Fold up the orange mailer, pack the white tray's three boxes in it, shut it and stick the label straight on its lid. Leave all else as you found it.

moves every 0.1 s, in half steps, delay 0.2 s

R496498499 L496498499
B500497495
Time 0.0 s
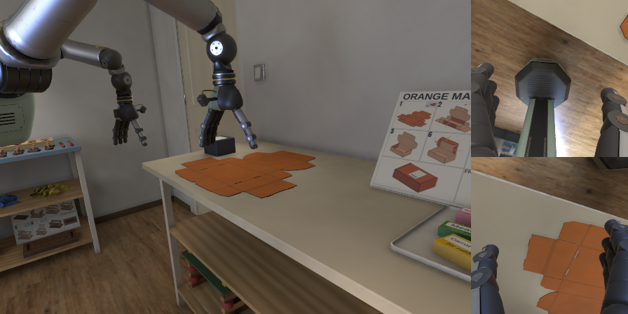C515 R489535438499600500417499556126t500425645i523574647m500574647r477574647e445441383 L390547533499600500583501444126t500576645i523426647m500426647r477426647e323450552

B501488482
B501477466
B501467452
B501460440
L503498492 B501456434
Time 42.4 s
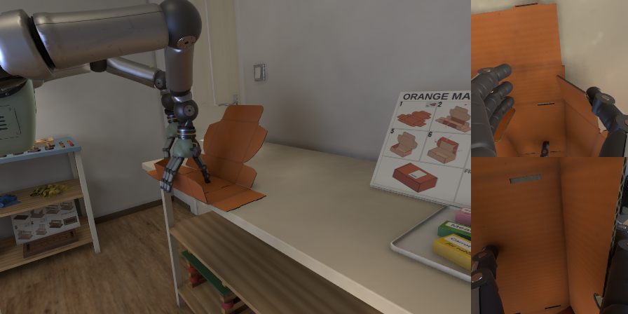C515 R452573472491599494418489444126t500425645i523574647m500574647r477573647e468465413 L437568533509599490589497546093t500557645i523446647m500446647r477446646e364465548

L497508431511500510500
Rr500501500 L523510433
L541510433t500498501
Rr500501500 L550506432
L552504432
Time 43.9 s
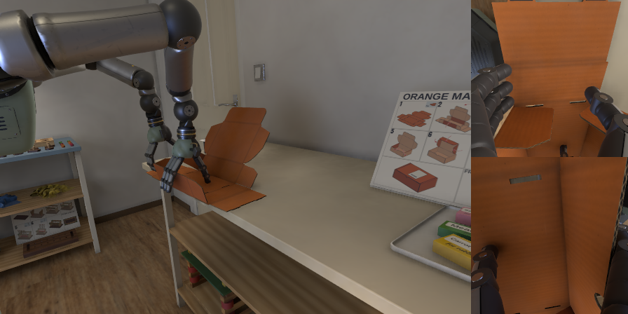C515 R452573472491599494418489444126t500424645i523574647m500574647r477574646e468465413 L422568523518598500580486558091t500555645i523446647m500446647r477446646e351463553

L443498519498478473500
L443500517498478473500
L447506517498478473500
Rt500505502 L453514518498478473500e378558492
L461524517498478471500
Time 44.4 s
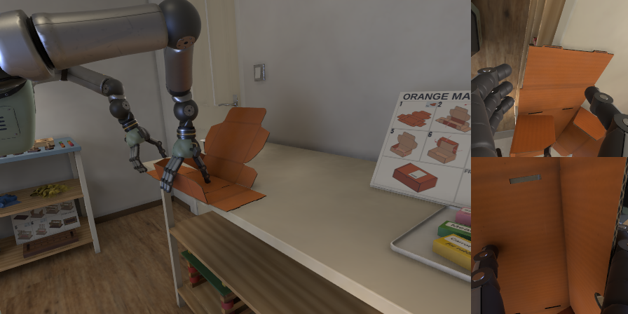C515 R452573472491599494418489444126t500425645i523574647m500574647r477574646e468466413 L408568528540591504562470572091t500555645i523446647m500446647r477446646e323470559

L470534516498478471500
L476542515498478473500
L482550516498478473500e444538478
L486542514499484478500e464532483
L491520507
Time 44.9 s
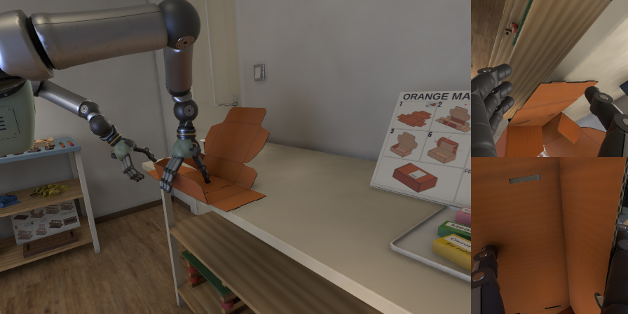C515 R452573472491599494418489444126t500424645i523574647m500574647r477574646e468466413 L399578534562577513533458585091t500555645i523446647m500446647r477446646e292486553

Rt500505501
hold
Rr500500501 L503500496500500500500
hold
hold
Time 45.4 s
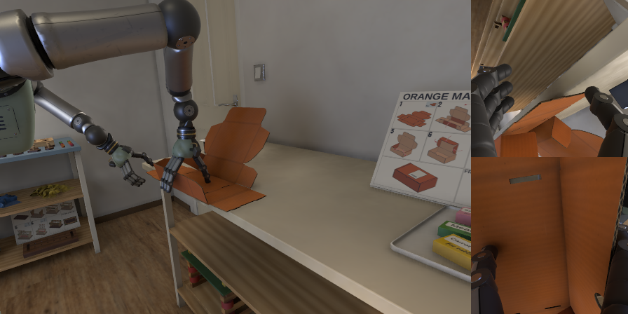C515 R452573472491599494418489444126t500424644i523574647m500574647r477574646e468466413 L398581535565574515529457585091t500555645i523446647m500446647r477446646e290488552

Rr500498501
Rt500506503r500497501
L503498496
hold
Rr500498500
hold
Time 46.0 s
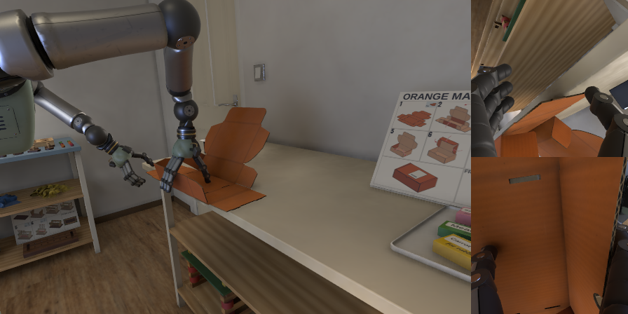C515 R452573472491599494418489444126t500424645i523574647m500574647r477574647e468466413 L399581535565574515529457585091t500555645i523446647m500446647r477446646e290488552

Rt500506503
hold
L507500505
Rr500501500 L523498521
Rt500506502 L534496531500500498500
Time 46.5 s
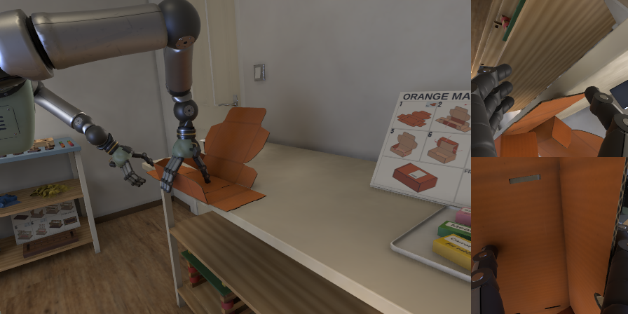C515 R452573472491599494418489444126t500424645i523574647m500574647r477572647e468466413 L399581535565574515529457585091t500555645i523446647m500446647r477446646e291488552

L531494526499502494500
L518492517494504487500
L507484511489504476500
L499480508486506470500
L497478506484506468500
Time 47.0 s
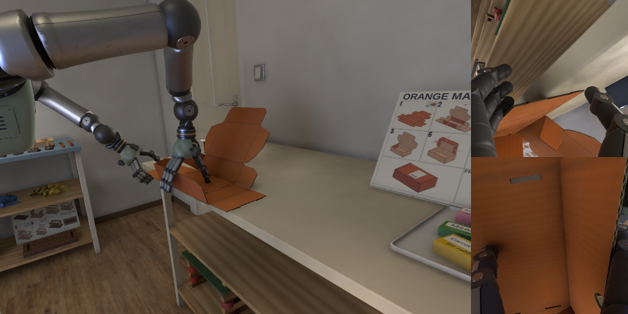C515 R452573472491599494418489444126t500425645i523574647m500574647r477574647e468465413 L406580541569571513528457586091t500555645i523446647m500446647r477446646e293488553

Rt500506502 L499478506484506468500
L499478504484508470500
L504478501483510476500r500501501
L510478499480512485500r500502501
L518476498479514493500
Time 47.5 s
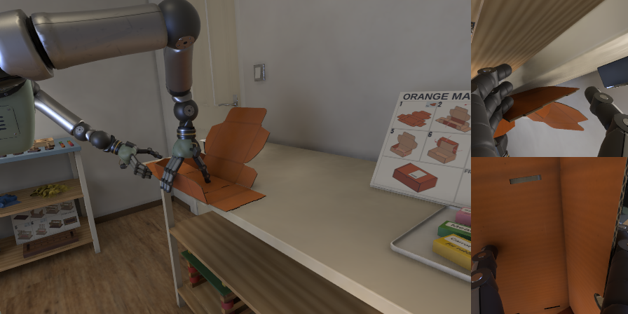C515 R452573472491599494418489444126t500424645i523574647m500574647r477574647e468466413 L406574543587549499521463591091t500555645i523446647m500446647r477445646e286488550

L524474499476516497500
L529474498472518500500
L531474496471518504500
Rt500507503 L533476492471518506500r500502500
L540480487471516508500e552502519
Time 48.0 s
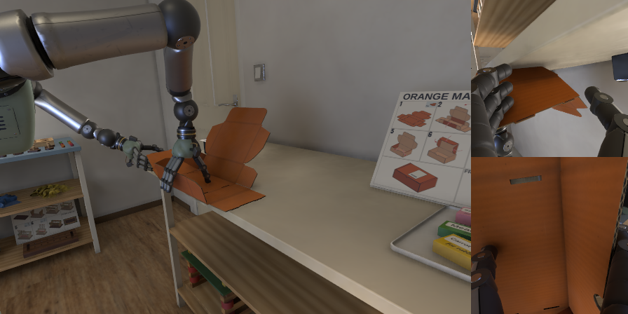C515 R452573472491599494418489444126t500424644i523574647m500574647r477574647e468466413 L412567542588540475533485593091t500555645i523446647m500446647r477446647e290488552

L545488482472512510500e558502520
L549490480472512512500e562506518
L549492480472512512500e566508517
L547494480472512512500r500500499
L549494478472512512500
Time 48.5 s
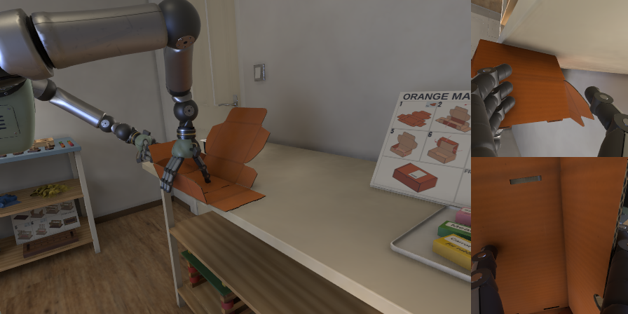C515 R452573472491599494418489444126t500424645i523574647m500574647r477574647e468465413 L422563539581538454545511589091t500555645i523446647m500446647r477447647e302489556

Rt500508503 L547494478472512514500r500499499
L547496480472512514500r500499500
L549496480472512512500r500499500
Rr500499500 L551498481472512512500
L551498481472512512500
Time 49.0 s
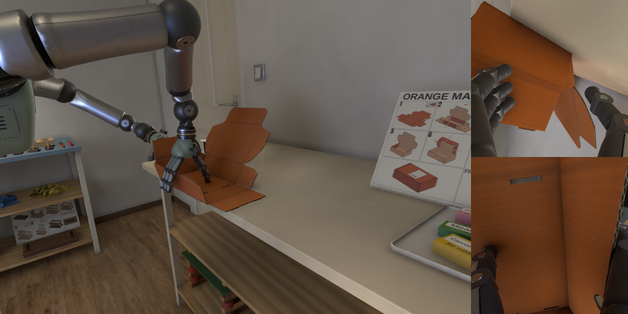C515 R452573472491599494418489444126t500424645i523574647m500574647r477574647e468465413 L434562534570532436552540576091t500555645i523446647m500446647r477447646e320493558

L549496482474510513500r500499501
L549496484472510510500
L544496486472510510500
Rr500501500 L542496488470510512500
L536494489472506510500r500502500
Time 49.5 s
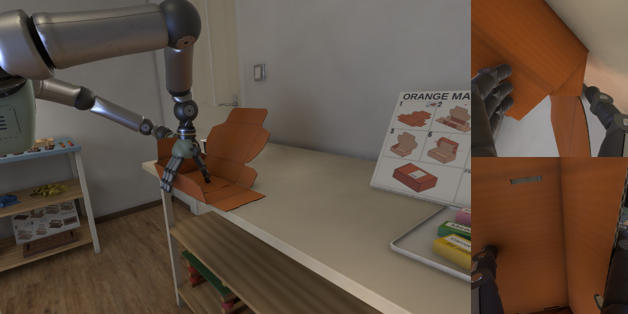C515 R452573473491599494418489444126t500424645i523574647m500574647r477573647e468465413 L449561529557518420554566553091t500555645i523446647m500446647r477444647e343505553

L526492483477504507500r500501500
L513486478487502504500
L494482467504498501500i500501500
L479478461516494498500
Rt500507503r500499500 L467482457525494497500t500500499
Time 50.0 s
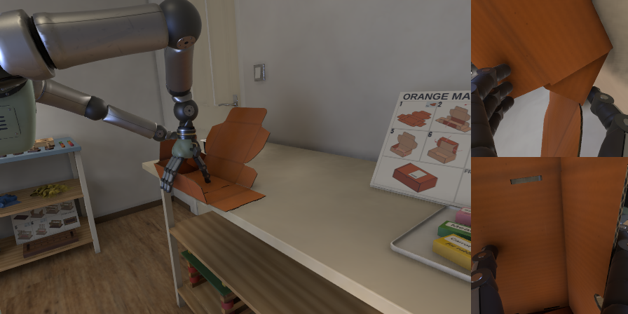C515 R452573472491599494418489444126t500424645i523574647m500574647r477575646e468465413 L456559525552506415551578536092t500556645i523446647m500446647r477446647e349510550

L469490461525494497500t500499499
Rm500501500 L483496476516496498500i500501500
Rt500506503 Lt500496500
Rr500499501 Lt500495501
Rt500504502m500499500 Lt500494501
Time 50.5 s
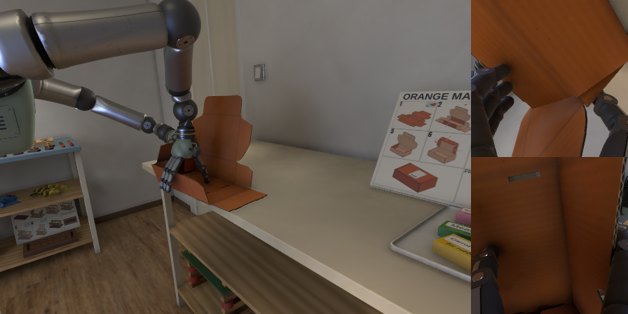C515 R452573472491599494418489444126t500426646i523574647m500574647r477574646e468465412 L450556518556519419550570551096t500559644i523445646m500446647r477446647e339501555

L497500492500498500500t500494501i500502500
Rt500503501m500498501 L488500486500494500500t500494501
Rt500502501 L485502478506490499500t500493501i500502500e475490507
Rr500498501 L494512473518490498500
Rt500501500 L502522472529492498500t500494501i500502501
